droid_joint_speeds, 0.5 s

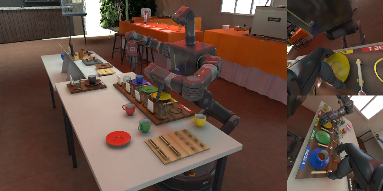R joints 112 97 -82 131 123 -76 -33, 302 -298 153, 0 0 -100, 37 93 0, 74, tips 14 2 124, 24 91 125, 6 92 126, -10 41 66, -21 39 59. L joints 94 36 -88 120 123 -76 -69, 276 57 50, -4 0 -100, 86 50 -3, 96, tips 15 17 121, 21 -109 123, 4 -107 126, -12 -105 122, -28 -101 104. Torso joints 189. Base. Camera 976 1143 622, -42 -81 -40, -89 46 1

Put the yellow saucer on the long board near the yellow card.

[0.00, 0.00, 0.00, 0.00, 0.00, 0.00, 0.00, 0.23, 0.000, 0.000, 0.000, 0.000, 0.000, 0.000, 0.000, 0.000, 0.000, 0.000, 0.000, 0.000, 0.000, 0.000, 0.000, -0.04, -0.03, -0.03, -0.06, 0.02, -0.04, 0.00, 0.01, 0.000, 0.000, 0.000, 0.000, 0.000, 0.000, 0.000, 0.000, 0.000, 0.000, 0.000, 0.000, 0.000, 0.000, 0.000, 0.000, 0.000, 0.000, 0.000]
